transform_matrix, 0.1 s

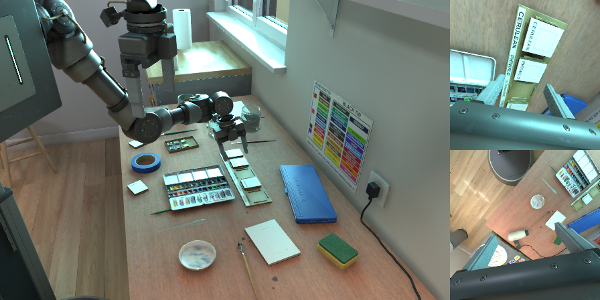R 452 69 527, 0 0 -100, 0 100 0, 110. L 453 620 64, 25 -1 -97, 78 59 20, 76. Base. Camera 755 -463 786, -26 81 -53, 95 30 0
right matrix: -1.000 0.000 -0.001 0.452 0.000 1.000 -0.001 0.069 0.001 -0.001 -1.000 0.527; gripper: 0.110
left matrix: -0.567 0.784 0.253 0.453 0.809 0.588 -0.009 0.620 -0.156 0.199 -0.967 0.064; gripper: 0.076
base: 0.000 0.000 0.000

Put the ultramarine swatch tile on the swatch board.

right matrix: -1.000 0.000 -0.001 0.452 0.000 1.000 0.000 0.069 0.001 0.000 -1.000 0.527
left matrix: -0.607 0.726 0.324 0.442 0.791 0.592 0.154 0.607 -0.080 0.350 -0.933 0.073
base: 0.000 0.000 0.001
